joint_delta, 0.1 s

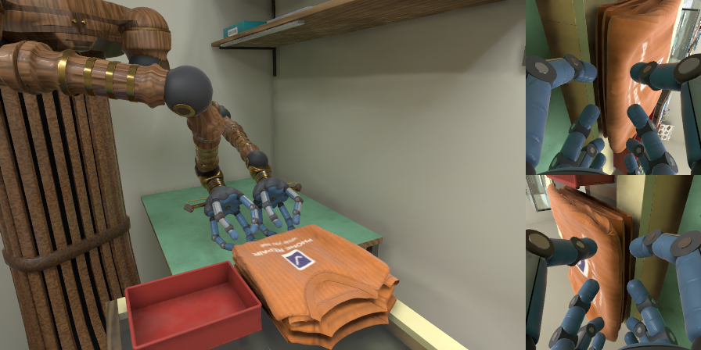R joints -28 84 -129 97 61 -108 33, 483 144 945, 73 -43 -53, 6 82 -57, 59, tips 0 -39 179, 39 0 178, 0 40 179, -39 0 179. L joints 99 66 -128 124 51 -19 -136, 561 263 944, 64 -55 -54, 75 33 57, 60, tips 0 40 179, 39 0 178, 0 -40 178, -39 0 179. Torso joints 450. Base. Camera 970 -569 1377, -48 83 -28, 87 49 -3

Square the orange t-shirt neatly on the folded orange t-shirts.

R505497490498490502502501t500499500i501500500m500500500r500500500 L500476502488491500493499t500500500i500500500m500500500r499500500 B500500500
